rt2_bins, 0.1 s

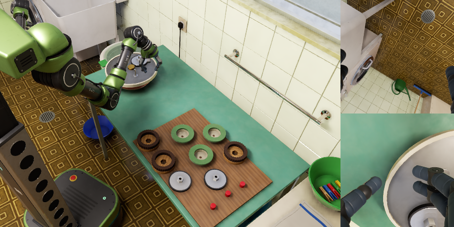R 647 -185 971, 3 2 -100, -60 80 0, 40, tips 0 -29 146, 12 28 146, -12 28 147. L 532 686 953, 33 34 -88, -94 6 -33, 126, tips 0 75 145, 12 -74 147, -12 -74 147. Base. Camera -372 -949 1981, 58 36 -73, 53 -85 0

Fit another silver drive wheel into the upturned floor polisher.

0 118 112 126 128 128 120 174 128 128 128 128 128 128 128 128 128 128 128 128 128 128 128 0 128 128 128 128 128 128 128 128 128 128 128 128
